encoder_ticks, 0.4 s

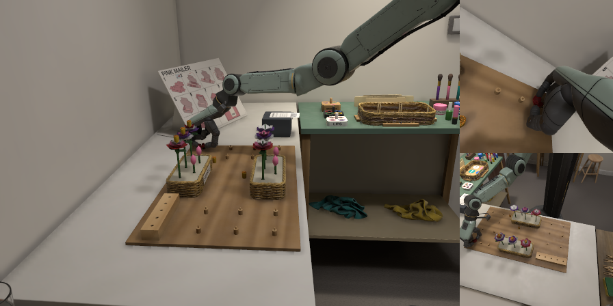R joints -9 45 38 12 -46 -19, 834 170 798, 3 1 -100, 92 38 3, 12, tips 22 33 128, 23 77 130, 8 52 85, -14 49 76. Torso joints 645. Base. Camera -197 1060 1261, 67 -66 -34, -72 -70 -4
1944,2561,2485,2179,1526,1834,12,22,33,128,23,77,130,8,52,85,-14,49,76,645,0,0,2048

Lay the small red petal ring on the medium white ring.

1945,2557,2496,2177,1518,1837,11,22,34,128,23,76,130,8,52,85,-14,49,76,645,0,0,2048
